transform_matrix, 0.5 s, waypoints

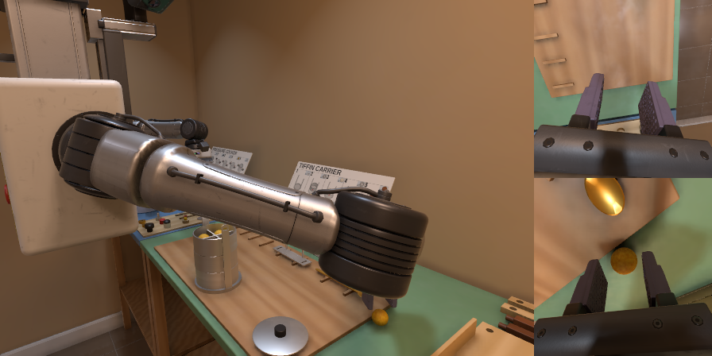R 520 -361 915, 0 0 -100, 87 -49 0, 42. L 379 264 1100, -9 -29 -95, -95 30 0, 42. Base. Camera -31 -742 1331, 55 81 -21, 82 -57 -3
right matrix: 0.489 0.872 0.001 0.520 0.872 -0.489 0.002 -0.361 0.002 0.000 -1.000 0.915; gripper: 0.042
left matrix: -0.286 -0.954 -0.093 0.379 -0.908 0.300 -0.292 0.264 0.307 0.001 -0.952 1.100; gripper: 0.042
base: 0.000 0.000 0.000

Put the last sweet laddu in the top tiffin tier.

right matrix: 0.488 0.873 0.003 0.521 0.873 -0.488 0.002 -0.358 0.003 0.002 -1.000 0.889
left matrix: -0.286 -0.954 -0.093 0.379 -0.908 0.300 -0.293 0.264 0.307 0.001 -0.952 1.100
